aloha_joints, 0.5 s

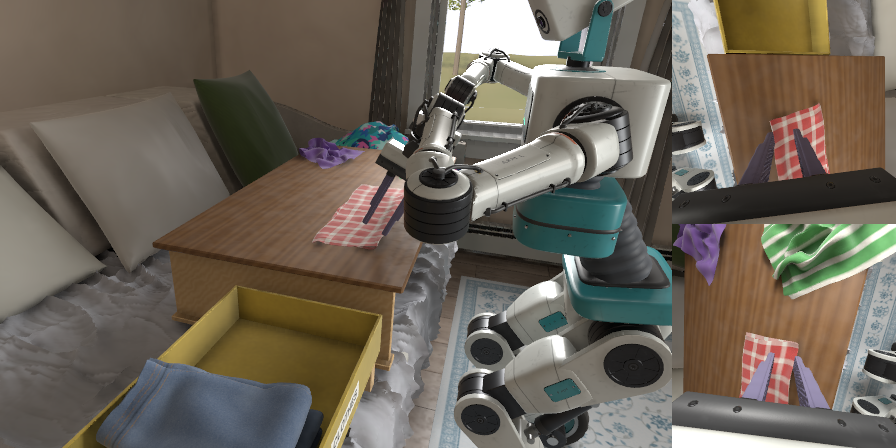R joints 108 53 -106 138 -110 79 -4, 414 -184 807, 43 1 -90, -90 -2 -43, 35. L joints 72 49 -68 138 62 -101 172, 406 176 806, 43 1 -90, 90 2 43, 35. Torso joints 203. Base. Camera 193 1060 1184, 30 -87 -39, -94 -33 2
[1.258, 0.861, -1.188, 2.415, 1.086, -1.771, 2.997, 0.28, 1.879, 0.928, -1.845, 2.401, -1.919, 1.370, -0.073, 0.28, 0.203, 0.000, 0.000, 0.000]

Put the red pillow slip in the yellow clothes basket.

[1.286, 0.858, -1.152, 2.436, 1.153, -1.808, 3.018, 0.28, 1.913, 0.934, -1.814, 2.425, -1.858, 1.402, -0.072, 0.28, 0.203, 0.000, 0.000, 0.000]
